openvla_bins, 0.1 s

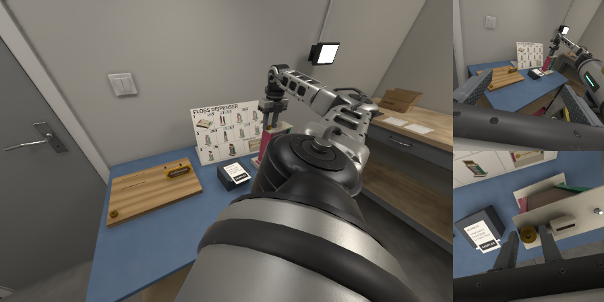R 190 -112 672, 1 80 60, 94 -20 26, 33. L -406 154 -104, 34 -42 84, 94 14 -31, 110. Base. Head -66 37. Camera 557, 0 -80 -60

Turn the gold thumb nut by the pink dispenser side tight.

128 128 128 128 94 103 76 128 128 128 128 128 128 255 128 128 128 128 128
